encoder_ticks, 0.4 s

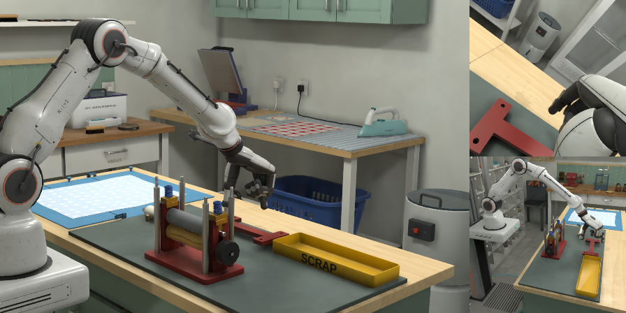R joints -3 36 90 -12 19 6, 789 55 100, 1 0 -100, 100 -1 1, 79, tips 22 -2 177, 22 135 179, 9 62 105, -14 57 94, -30 55 84. Torso joints 578. Base. Camera -561 -1324 660, 67 71 -21, 73 -68 1
2011,2455,3077,1907,2266,2112,79,22,-2,177,22,135,179,9,62,105,-14,57,94,-30,55,84,578,0,0,2048

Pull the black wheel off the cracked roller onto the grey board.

2055,2337,3161,2063,2294,1931,56,21,15,177,21,120,178,9,61,106,-15,57,93,-30,55,84,578,0,0,2048
